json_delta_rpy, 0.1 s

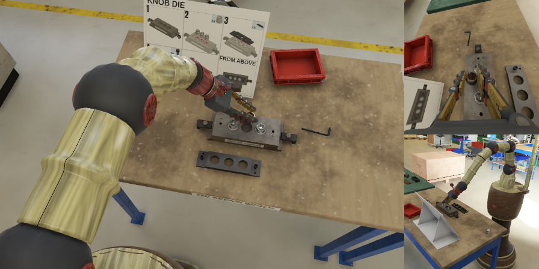R 641 -255 105, 9 -67 -74, -99 3 -15, 28. Base. Camera 89 -196 968, 47 8 -88, 13 -99 -2

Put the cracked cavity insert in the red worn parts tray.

{"arm": {"position": {"x": 6.7, "y": -4.1, "z": 1.0}, "rotation": {"roll": 2.7, "pitch": -3.4, "yaw": -6.0}, "grip": 0.01}}
